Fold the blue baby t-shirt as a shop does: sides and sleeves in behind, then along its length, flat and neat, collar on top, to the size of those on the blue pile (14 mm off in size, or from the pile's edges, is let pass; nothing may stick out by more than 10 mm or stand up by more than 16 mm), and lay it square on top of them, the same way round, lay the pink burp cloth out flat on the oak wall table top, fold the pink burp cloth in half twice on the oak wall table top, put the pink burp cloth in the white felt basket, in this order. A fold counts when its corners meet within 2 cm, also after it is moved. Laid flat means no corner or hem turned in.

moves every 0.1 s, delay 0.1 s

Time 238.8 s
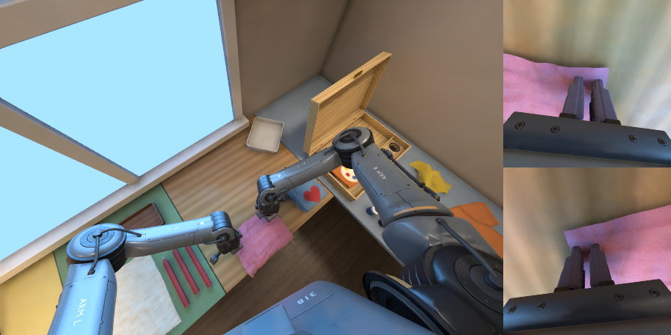C567 R516711278500600500561500421013e574604308 L480711248500600500439500579014e414607243 E475567

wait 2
R501502500
R501501500 L500501501
R500501501 L499501502
R498501503 L497501504
R496501506 L495501507
R494501509 L492501510
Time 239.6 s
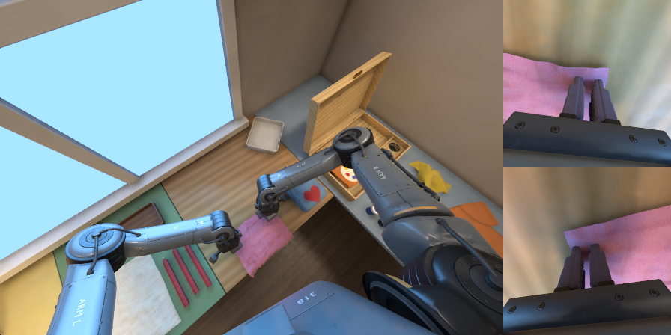C567 R515711279500600499561500421013e573604308 L480711249500600500439500580014e414606243 E475567

R492501512 L490501512
R490501513 L489501513
R489501514 L489501514
R489501515 L488501514
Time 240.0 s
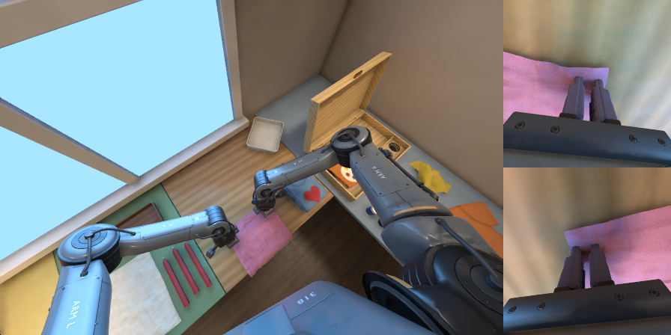C567 R512711284500600499561499421013e571603308 L476711254500600500439500579014e412605243 E475567

R488502516 L487501516
R487501517 L486501517
R487501518 L485501518
R486501518 L485501519
